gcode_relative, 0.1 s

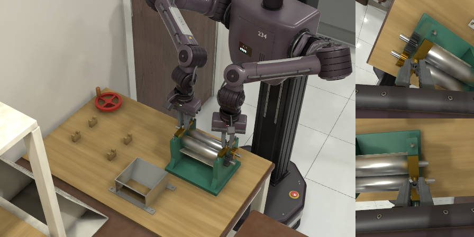R 476 -17 189, 0 0 -100, 23 -97 0, 13. L 440 155 188, 0 0 -100, 62 -79 0, 13. Base. Camera 1427 916 1432, -52 -52 -67, -71 70 0

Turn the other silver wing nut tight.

T1 G91 G1 X-0.2 Y-0.5 Z0.1 A0.0 B-0.1 C-11.8 S0.0
T2 G91 G1 X0.2 Y-0.4 Z0.0 A-0.1 B0.2 C-12.0 S0.4
